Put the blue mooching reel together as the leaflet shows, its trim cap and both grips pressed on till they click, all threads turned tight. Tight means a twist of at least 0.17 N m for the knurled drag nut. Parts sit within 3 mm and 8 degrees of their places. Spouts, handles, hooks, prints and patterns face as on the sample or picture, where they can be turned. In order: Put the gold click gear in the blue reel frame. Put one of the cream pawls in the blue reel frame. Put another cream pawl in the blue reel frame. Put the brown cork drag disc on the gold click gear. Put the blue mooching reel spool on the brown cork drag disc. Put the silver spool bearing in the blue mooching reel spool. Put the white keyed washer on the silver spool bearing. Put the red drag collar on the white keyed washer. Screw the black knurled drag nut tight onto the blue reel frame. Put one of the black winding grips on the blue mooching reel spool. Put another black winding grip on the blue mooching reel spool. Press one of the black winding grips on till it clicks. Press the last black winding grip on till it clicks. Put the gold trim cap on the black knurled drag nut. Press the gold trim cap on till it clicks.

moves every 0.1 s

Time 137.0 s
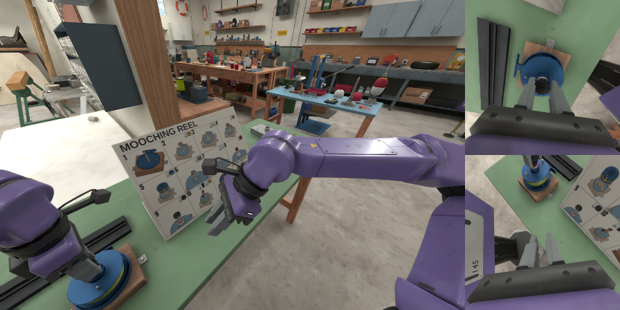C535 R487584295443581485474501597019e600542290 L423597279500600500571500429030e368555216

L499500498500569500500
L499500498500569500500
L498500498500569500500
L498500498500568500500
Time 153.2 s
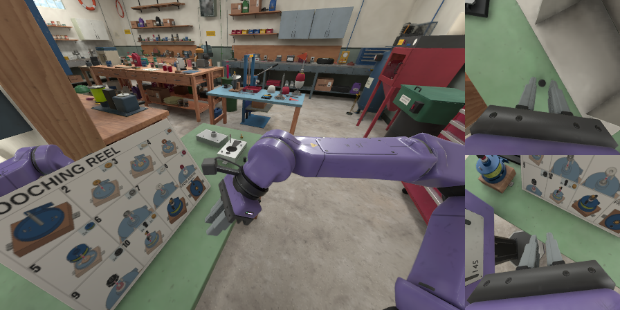C535 R487584295444581485474500597019e601542291 L396612338538591518542500409027e374558244

L508517503
L505512502
L503508501
L501505501
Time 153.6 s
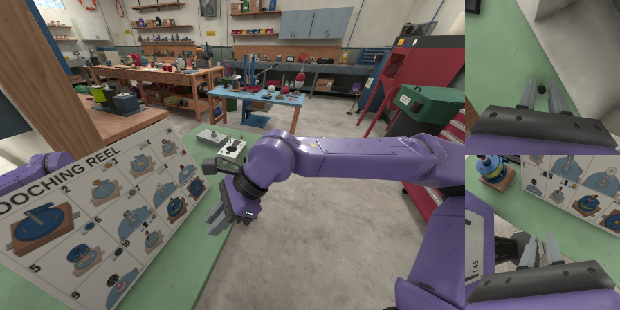C535 R487584295444581485474500597019e601542291 L398617339539591518542500409027e374560246

hold
hold
hold
L500500500500500500473
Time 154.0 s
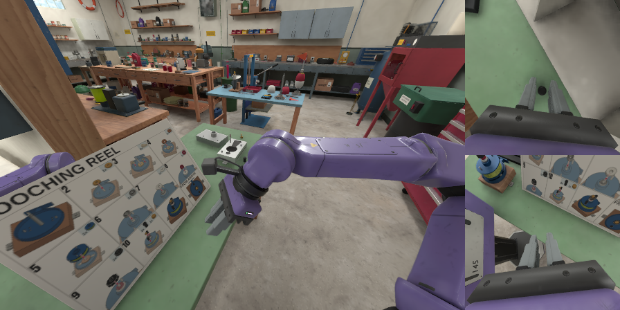C535 R487584295444581485474500597019e601542291 L398618339539591518542500409027e374560246

hold
hold
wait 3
L500493500
L500486499
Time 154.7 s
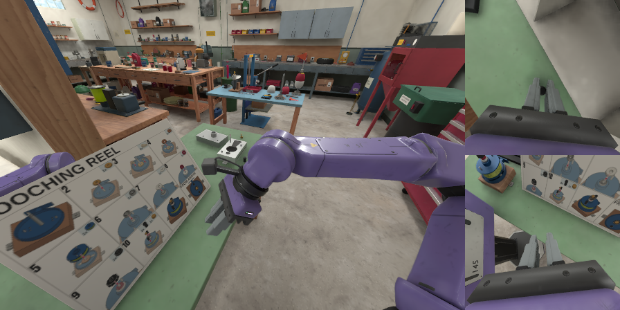C535 R487584295444581485474500597019e601542291 L398618339539591518542500409015e374560246

L497476494
L492471487
L481473473
L472480461500500500500
